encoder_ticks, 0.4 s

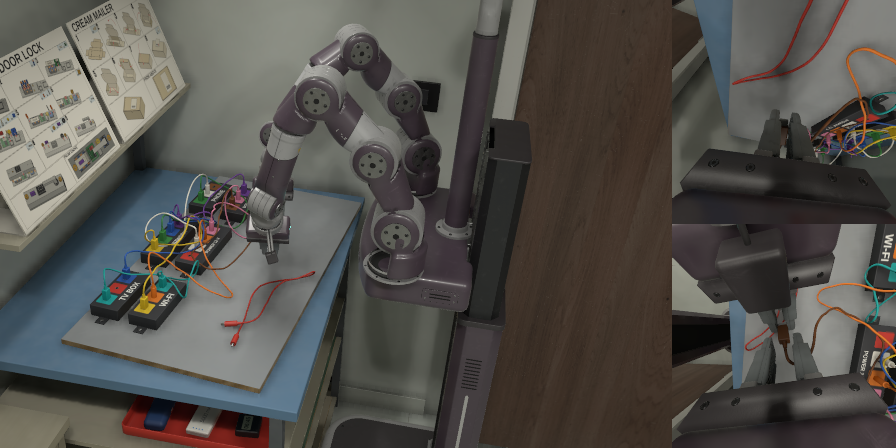R joints -26 23 9 113 35 35 76, 368 43 162, -7 33 -94, 98 19 0, 27. L joints 2 22 11 132 74 33 -151, 362 80 132, 9 -52 -85, 98 18 0, 15. Torso joints 749. Base. Camera -17 1504 1074, 13 -85 -51, -98 -19 6
1752,2311,2148,3339,2452,2443,2908,27,2066,2298,2172,3546,2890,2424,329,15,749,0,0,2048

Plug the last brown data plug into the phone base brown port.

1728,2334,2152,3331,2420,2414,2946,27,2067,2298,2173,3547,2891,2425,328,5,749,0,0,2048
